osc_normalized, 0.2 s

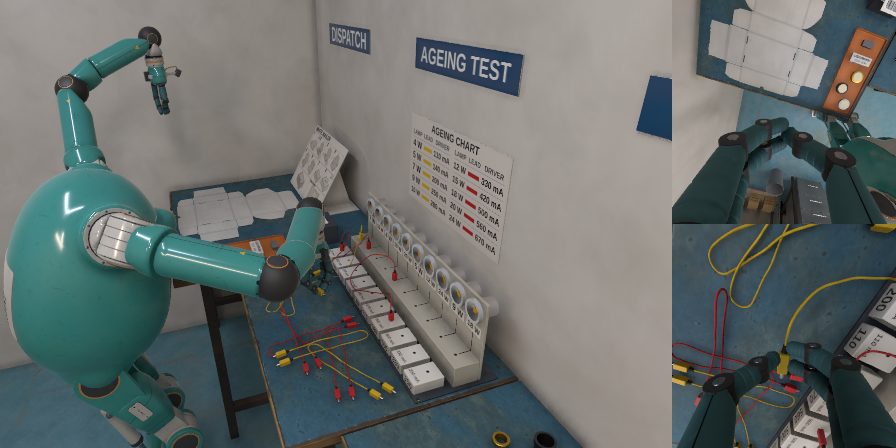R 479 -257 85, 2 -3 -100, 97 25 1, 6, tips 0 -12 144, 12 11 146, -12 10 146. L 330 511 466, 0 0 -100, 0 -100 0, 0, tips 0 6 145, 12 -3 146, -12 -3 146. Base. Camera -40 -1202 824, 47 76 -45, 84 -54 -3

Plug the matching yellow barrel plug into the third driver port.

[0.071, 0.029, 0.068, -0.016, -0.158, 0.402, 1.00, 0.000, 0.000, 0.000, 0.000, 0.000, 0.000, 0.000, 0.000, 0.000, 0.000, 0.000, 0.000, 0.000, 0.000, 0.000, 0.99, 0.000, 0.000, 0.000, 0.000, 0.000, 0.000, 0.000, 0.000, 0.000, 0.000, 0.000, 0.000]
